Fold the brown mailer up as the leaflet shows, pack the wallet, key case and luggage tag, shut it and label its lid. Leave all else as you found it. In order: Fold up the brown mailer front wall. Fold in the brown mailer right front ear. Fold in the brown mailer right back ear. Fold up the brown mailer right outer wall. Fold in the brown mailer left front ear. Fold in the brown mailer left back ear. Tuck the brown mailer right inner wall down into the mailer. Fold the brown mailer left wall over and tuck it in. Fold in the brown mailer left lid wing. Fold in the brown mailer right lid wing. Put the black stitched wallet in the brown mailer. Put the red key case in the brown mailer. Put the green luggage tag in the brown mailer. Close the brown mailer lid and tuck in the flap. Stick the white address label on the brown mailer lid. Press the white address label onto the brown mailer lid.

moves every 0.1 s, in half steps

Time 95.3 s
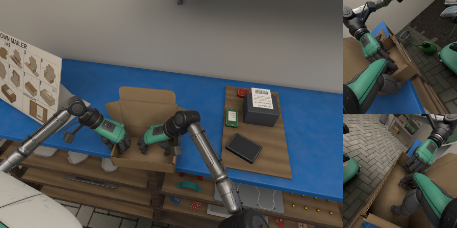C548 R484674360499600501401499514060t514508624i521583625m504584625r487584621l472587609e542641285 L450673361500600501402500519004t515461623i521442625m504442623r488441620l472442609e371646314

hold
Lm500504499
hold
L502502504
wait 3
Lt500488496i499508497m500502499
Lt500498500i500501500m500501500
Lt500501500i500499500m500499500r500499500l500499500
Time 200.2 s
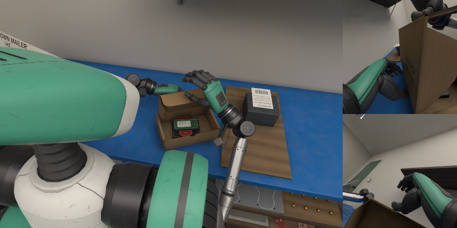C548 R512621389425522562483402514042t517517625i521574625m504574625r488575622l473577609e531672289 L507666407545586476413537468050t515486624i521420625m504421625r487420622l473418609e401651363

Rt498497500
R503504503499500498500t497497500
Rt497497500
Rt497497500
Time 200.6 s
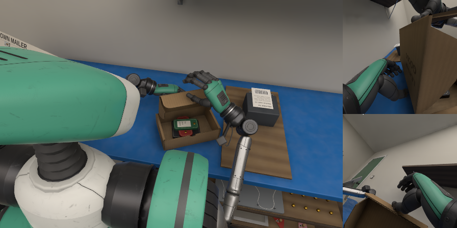C548 R513622389426526561480403517041t516518625i521574625m504574625r488575622l473577609e533671289 L507666407545586476413537468050t515486624i521420625m504421625r487420622l473418609e401651363

R499502503495500494500t497494500i500503500m500503500r500503500l500503500
R494500507485500483500
R490498511478500472500t498490499i500505500m500505500r500505500l500505500
R488498512474500468500
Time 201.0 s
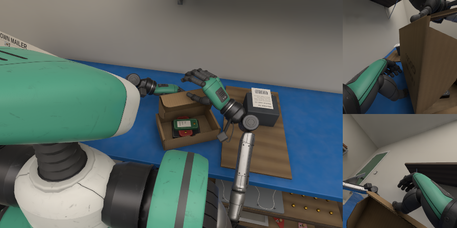C548 R512622390429538559471408524044t515518624i521578625m504577625r488578622l473580609e541668289 L507666407545586476413537468050t515486624i521420625m504421625r487420622l473418609e401651363

R488500512474500468500t499487500i500503500m500504500r500504500l500503500
R488504512474500468500t498487500i500502500
R489506514474500468500t498487500
R488510512473500466500t498487500
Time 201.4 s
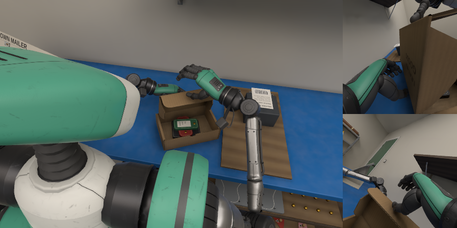C548 R510622392439562549452422539049t515516624i521581625m504581625r487582622l473583609e555658293 L507666407545586476413537468050t515486624i521420625m504421625r487420622l473418609e401651363

R490512511473500466500t498486500
R490516511473500466500t497486500
R491518513474502468500t497486500
R491520513474502468500t496486500
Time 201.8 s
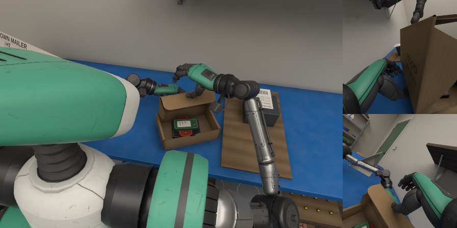C548 R508624393456582536436443552052t516514624i521581625m504581625r487582622l473583609e566646300 L507666407545586476413537468050t515486624i521420625m504421625r487420622l473418609e401651363

R493522514474500468500t496486500
R495524513474500468500t496486500
R496524515474500468500t494488500
R495524513474500468500
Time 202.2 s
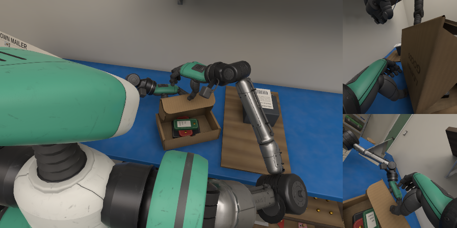C548 R507628394476595520426469560061t517505624i521581625m504581625r487582622l473583609e569637310 L507666407545586476413537468050t515486624i521420625m504421625r487420622l473418609e401651363

R494522511474500468500t494496500
R493522510474500468500t495501500
R499522498481500478500t499505500i500498500m500498500r500498500l500499500
R509526476495500494500t501511500
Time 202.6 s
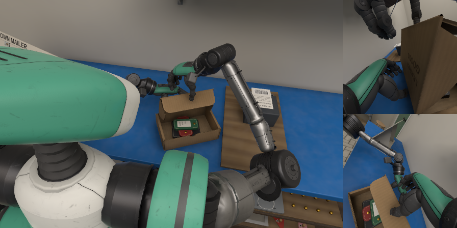C548 R507631395496600504423495563064t513501624i521581625m504581625r487582622l473583609e567631322 L507666407545586476413537468050t515486624i521420625m504421625r487420622l473418609e401651363

R514524467503500503500t501512500i500499500
R510516478t502504500i500498500m500499500
Rt502508501i500496500m500498500
Rt502513500i500493500m500497500
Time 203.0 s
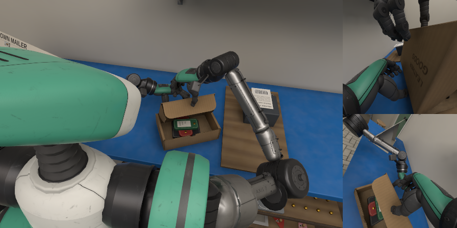C548 R509634390495600505423493563057t514506624i521578625m504579625r488580622l473582609e569632316 L508666407545586476413537468050t515486624i521420625m504421625r487420622l473418609e401651363

Rt501516499i500494499m500496499
Rt501515499
Rt501502500i500506500m500503500
hold
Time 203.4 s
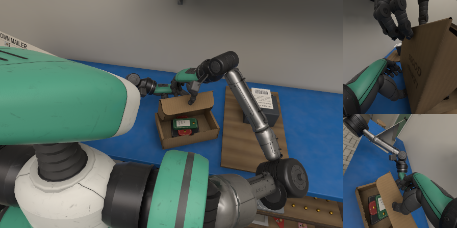C548 R509634390495600505423493563043t515516624i521573624m504576625r488580622l473582609e569632316 L507666407545586476413537468050t514486624i521420625m504421625r487420622l473418609e401651363

Ri500506501
Rt500499500
R500504500 Lt502500501
R502508495502500504500t499499500i500501500m500501500r500501500l499501500
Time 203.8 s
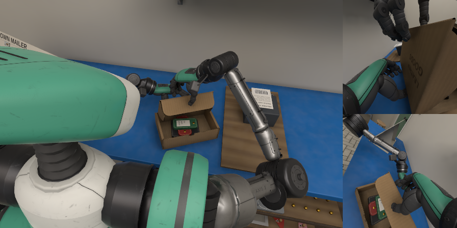C548 R509634390495600505423493563051t516513624i521580625m504579625r488580622l473582609e569632316 L507666407545586476413537468050t514486624i521420625m504421625r487420622l473418609e401651363

R508522479507500510500t499500500
R514538463512500516500t499500500i500501500m500502500
R517548455515500519500m500501500r500501500
R515550460516500521500 Lt502500500
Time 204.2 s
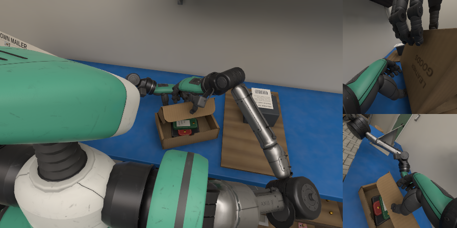C548 R510639384486598512424482562054t516512624i521580625m504581625r487581622l472583609e573634301 L507666407545586476413537468050t514486625i521420625m504421625r487420622l473418609e401651363

R512548468516500521500t499502500
R510546478516500521500t499502500r500497500l500497500
R509542485515498519500t500507500i500497500m500499500r500494500l500495500 Lt503500500
R509536491514500516500t500509500i500496500m500498500l500495500
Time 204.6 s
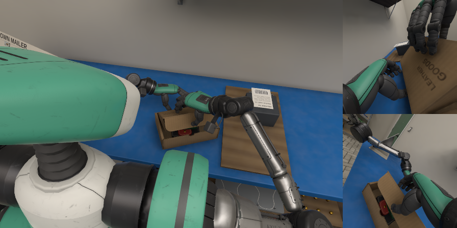C548 R512646380475594521427467560054t516511624i521581625m504581625r487580622l472581609e573637283 L507666407545586476413536468050t514486625i521420625m504421625r487420622l473418609e401651363

R506530495509500511500
R505526496
R502524495 Lt504500499
R502524495501500502500
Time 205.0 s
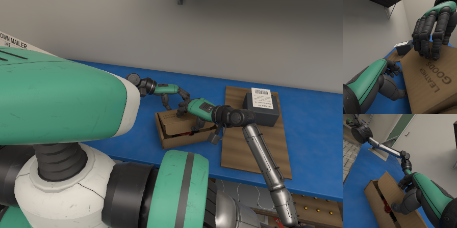C548 R513652378468591526429459558050t516514625i521580625m504579625r487576622l472578609e570641277 L507666407545586476413537468050t514486624i521420625m504421625r487420622l473418609e401651363

R502526495503500503500t499506499
R503526492500500500500t499504500i500498500
R502524486490500487500t500501500i500499500
R503522483479500474500t500499500i500501500m500501500r500501500l500501500 Lt504499501
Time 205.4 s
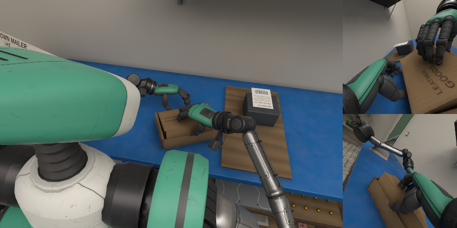C548 R513656377467591527430458558051t517513625i521580625m504579625r487576622l472578609e569642274 L507666407545586476413537468050t514486624i521420625m504421625r487420622l473418609e401651363

R501518482474500468500
R500516487474500468500m500501500
R499514489476500471500r500501500l500501500 Lt500499500
R501512493479500474500
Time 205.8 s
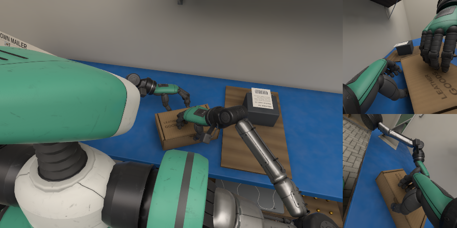C548 R514660373489599509423486563054t517513625i521581625m504582625r487577622l472579609e575632282 L507666407545586476413537468050t517486624i521420625m504421625r487420622l473418609e401651363

R500510496 Lt499500500
R501512497m500498500 Lt498500500
R501514497497500499500m500497500
R501502497
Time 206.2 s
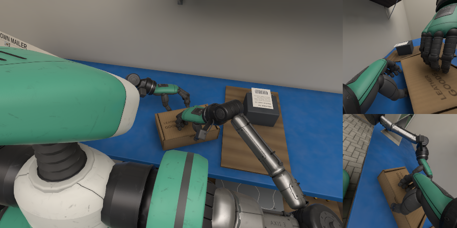C548 R514660373495600505423493563055t517512625i521582625m504583625r487577622l472579609e576631285 L507666407545586476413537468050t516485624i521420625m504421625r487420622l473418609e401651363

R501466497i500498500m501496500
R502430499
R500412500t499500500m500500501r500504500l500504500
R499426498r500505500
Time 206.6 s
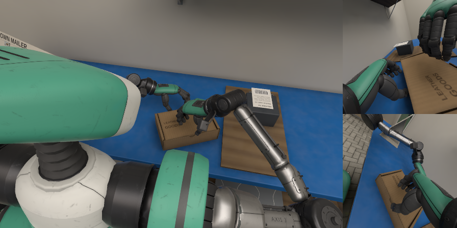C548 R515649372496600504423495564052t517512625i521580625m504579625r487578622l472580609e577629289 L507666407545586476413537468050t515485624i521420625m504421625r487420622l473418609e401651363

R497458499m500502500
Rt499500500r500501500l500501500
Rm500501500
R500500500
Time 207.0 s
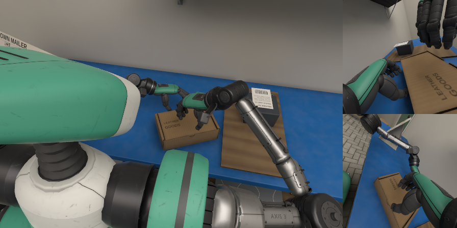C548 R514644372496600504423495563053t515512625i521581625m504581625r487581622l472583609e577628291 L507666407545586476413537468050t515485624i521420625m504421625r487420622l473418609e401651363

Ri500501500
Rt500499500i500503501m500498499
Rt499493501i498510502m500484492r500491497l501497500
Rt499484500i496517500m501470477r501469483l503479497
Rt500479499i495519498m502468460r502462464l506459479
Rt500483498i496514497m501480461r503472453l505462460
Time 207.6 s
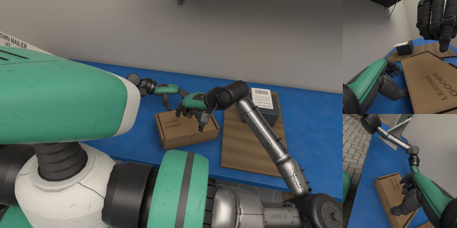C548 R514644372496600504423495563062t515497625i517598626m505550600r488550603l477558604e577628291 L507666407545586476413537468050t515485624i521420625m504421625r487420622l473418609e401651363

Rm501493479r501489467l502481460
Rt500497499m501498493r501498485l500497476
Rm500500495l501500491
Rt500505501i500499500r500501496l501500494 Lt500499500i500501500m500501500r500501500l500501500
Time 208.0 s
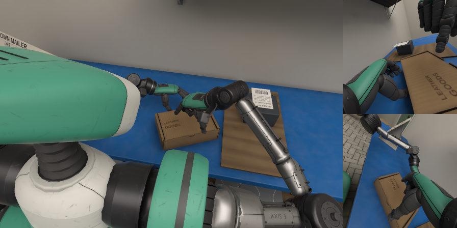C548 R514644372496600504423495563071t515488623i515606624m506543578r490539570l478539564e577628291 L507666407545586476413537468050t515485624i521420625m504421625r487420622l473418609e401651363

R520496519498494490500t500511502i500494502 L499492507t500495500i500505500m500505500r500505500l500505500
R547492544493488479500t500515501i500489501 L495478518
R568492566491484471500t500513500i500485501 L484456512506500504500t499496500i500505500m500505500r500505500l500505500
R573500572489484467500t500510500i500488500 L470436492514498511500t499496500i500505500m500505500r500505500l500505500
